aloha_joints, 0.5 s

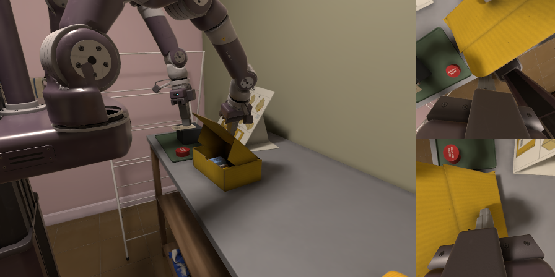R joints -12 28 54 58 42 37 -108, 508 -4 1007, 9 42 -90, 100 -7 6, 0. L joints -13 8 46 101 13 21 -46, 388 99 1042, 8 -10 -99, -73 -68 1, 0. Torso joints 846. Base. Camera 25 -677 1272, 47 82 -33, 86 -51 -3
[-0.220, 0.132, 0.799, 1.764, 0.220, 0.359, -0.800, 0.00, -0.207, 0.494, 0.949, 1.004, 0.730, 0.638, -1.892, 0.00, 0.846, 0.000, 0.000, 0.000]

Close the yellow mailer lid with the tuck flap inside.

[-0.328, 0.159, 0.762, 1.722, 0.108, 0.451, -0.950, 0.00, -0.203, 0.549, 0.942, 0.964, 0.738, 0.632, -1.906, 0.03, 0.846, 0.000, 0.000, 0.000]
